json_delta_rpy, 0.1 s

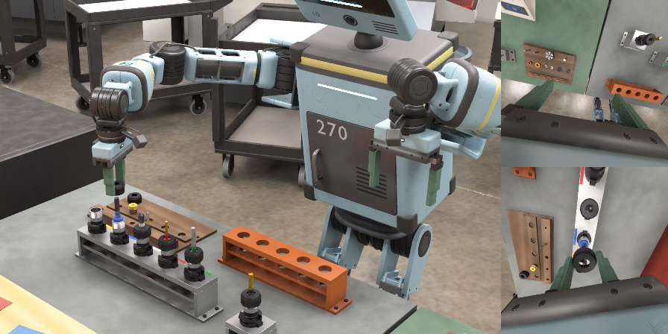R 566 -340 232, 0 -1 -100, 93 37 -1, 41. L 457 357 402, -1 -1 -100, 0 -100 1, 110. Base. Camera 1644 998 1021, -70 -59 -40, -65 76 0

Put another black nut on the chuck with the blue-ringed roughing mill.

{"right": {"position": {"x": 0.4, "y": 0.2, "z": -10.8}, "grip": 0.29}}
